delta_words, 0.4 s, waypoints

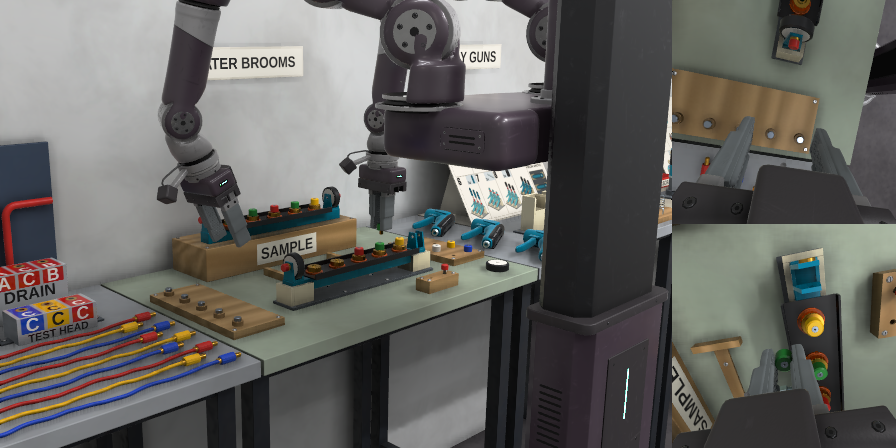R 97 390 1676, 0 100 2, 68 1 -73, 17. L -184 339 1366, 30 93 23, 69 -5 -72, 60. Base. Camera 1298, 0 23 97, 100 0 0

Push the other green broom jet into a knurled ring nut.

R left 74 up 20 near 109 tipaway 0 close 17 L right 0 B500500500
